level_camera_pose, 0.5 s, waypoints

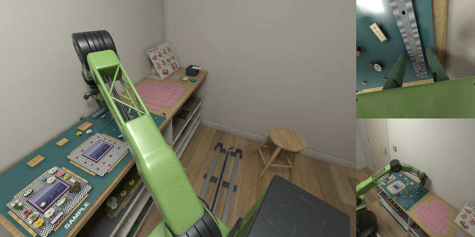R -540 637 908, 0 100 0, -90 0 43, 47. Base. Camera 671, 0 63 78, 100 0 0
R365659477500600500410500543047 B500500500

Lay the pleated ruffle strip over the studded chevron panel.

R365662477
